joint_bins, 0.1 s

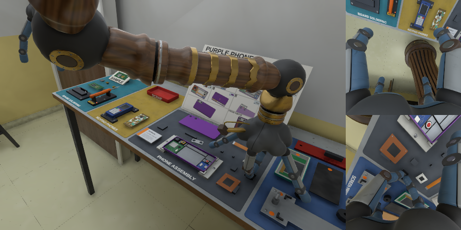R joints -58 41 121 105 -34 -82 -39, 450 -379 29, 0 0 -100, 89 -45 0, 2, tips 0 -11 179, 139 0 164, 0 11 179, -138 0 164. L joints 72 38 -89 123 43 -116 168, 523 267 269, 0 0 -100, 61 -79 0, 195, tips 0 110 179, 110 0 179, 0 -110 179, -110 0 179. Torso joints 577. Camera -20 -267 469, 82 23 -53, 29 -96 3

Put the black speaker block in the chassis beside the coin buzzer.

128 128 128 128 128 128 128 0 128 128 128 128 128 128 128 128 128 128 128 128 128 128 128 128 128 128 128 255 128 128 128 128 128 128 128 128 128 128 128 128 128
